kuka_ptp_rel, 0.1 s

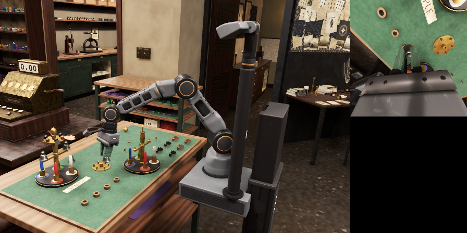R joints -34 30 87 7 54 -41, 491 316 156, 8 17 -98, 95 -32 2, 12. Torso joints 526. Base. Camera -301 1276 731, 41 -86 -30, -90 -44 4

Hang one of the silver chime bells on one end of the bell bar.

PTP_REL {A1 1.55, A2 -3.72, A3 3.35, A4 0.50, A5 0.73, A6 -4.60}
GRIP(0.1)
